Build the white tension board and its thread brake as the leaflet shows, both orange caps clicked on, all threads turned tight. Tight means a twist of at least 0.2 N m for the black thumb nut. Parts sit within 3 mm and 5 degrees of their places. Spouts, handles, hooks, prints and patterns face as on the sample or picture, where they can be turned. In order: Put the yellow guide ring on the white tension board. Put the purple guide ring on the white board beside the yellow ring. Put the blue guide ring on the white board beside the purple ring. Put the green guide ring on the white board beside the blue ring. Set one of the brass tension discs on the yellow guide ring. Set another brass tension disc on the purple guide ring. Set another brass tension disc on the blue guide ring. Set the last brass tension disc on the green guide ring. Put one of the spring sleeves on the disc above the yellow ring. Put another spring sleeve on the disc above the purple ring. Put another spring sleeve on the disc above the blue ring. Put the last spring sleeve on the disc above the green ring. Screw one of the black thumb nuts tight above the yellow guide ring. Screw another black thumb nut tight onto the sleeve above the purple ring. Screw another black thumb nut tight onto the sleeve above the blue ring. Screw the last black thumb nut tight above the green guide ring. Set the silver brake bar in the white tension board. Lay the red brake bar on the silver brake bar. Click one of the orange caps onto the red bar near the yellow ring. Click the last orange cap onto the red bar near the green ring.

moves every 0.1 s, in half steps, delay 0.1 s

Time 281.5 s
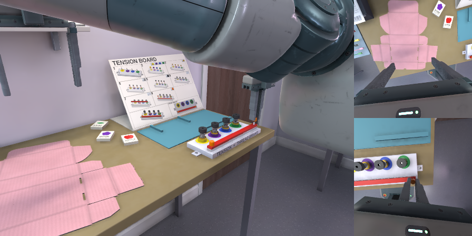C520 R582581463500600500586500550016e655510506 L432529374500600500580500560128e442475290

R501508498
R501514496
R501520496
R501522498
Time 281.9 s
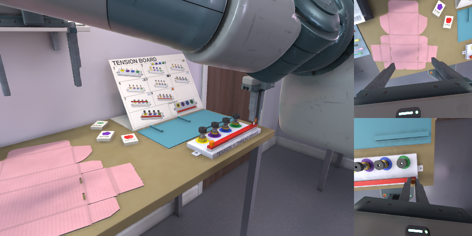C520 R582582463500600500586500550016e655511505 L432529374500600500580500560128e442475290

R503524499
R503524499
R503526499
R500528500
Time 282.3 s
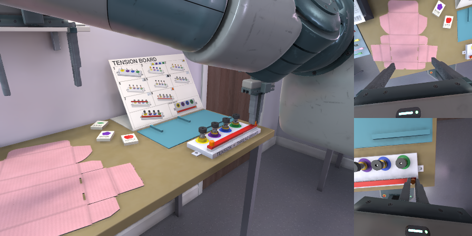C520 R582585463500600500586500550016e655513505 L432529374500600500580500560128e442475290

hold
hold
hold
hold
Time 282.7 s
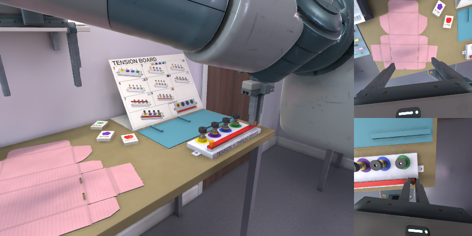C520 R582586463500600500586499551016e655513505 L432529374500600500580500560128e442475290

R503518499
hold
R503512499
R501506498
R501500498
R501496498
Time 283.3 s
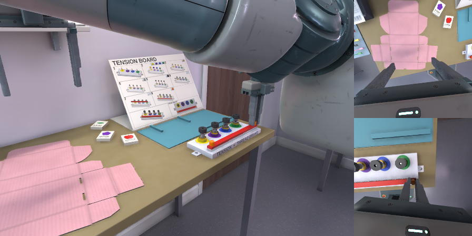C520 R582586463500600500586500550016e655514505 L432529374500600500580500560128e442475290

R501494498
hold
hold
hold
R501494498499500502511
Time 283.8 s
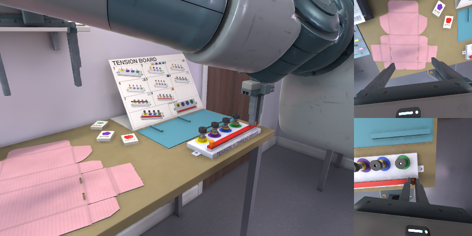C520 R582586463500600500586500550016e655514505 L432529374500600500580500560128e442475290

hold
R503496499500500500500
hold
R502492501
